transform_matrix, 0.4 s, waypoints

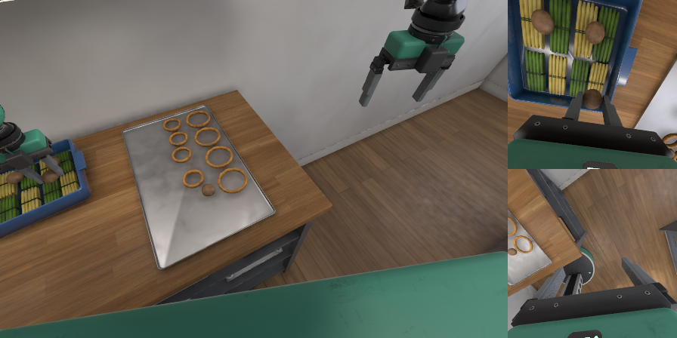R 489 -351 296, 0 0 -100, 0 -100 0, 110. L 553 479 91, 0 -1 -100, 44 -90 1, 36. Base. Camera 128 -9 582, 60 -8 -80, -14 -99 0
right matrix: 1.000 -0.001 -0.001 0.489 -0.001 -1.000 0.000 -0.351 -0.001 0.000 -1.000 0.296; gripper: 0.110
left matrix: 0.900 0.435 -0.001 0.553 0.435 -0.900 -0.007 0.479 -0.004 0.006 -1.000 0.091; gripper: 0.036
base: 0.000 0.000 0.000

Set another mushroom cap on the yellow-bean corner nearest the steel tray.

right matrix: 1.000 -0.001 0.000 0.489 -0.001 -1.000 0.001 -0.351 0.000 -0.001 -1.000 0.297
left matrix: 0.900 0.436 0.001 0.558 0.436 -0.900 -0.002 0.498 0.000 0.002 -1.000 0.076; gripper: 0.035
